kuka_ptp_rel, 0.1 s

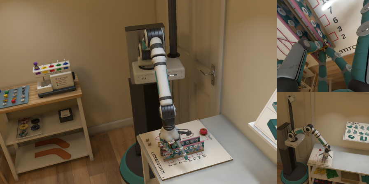R joints -1 52 85 4 50 73, 635 28 78, -13 6 -99, 25 -96 -9, 12, tips 0 -14 146, 104 -34 137, 8 10 145, -9 11 146, -103 -33 137. Torso joints 738. Base. Camera 1838 -166 1095, -88 4 -48, 9 99 -9

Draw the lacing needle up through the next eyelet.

GRIP(15.6)
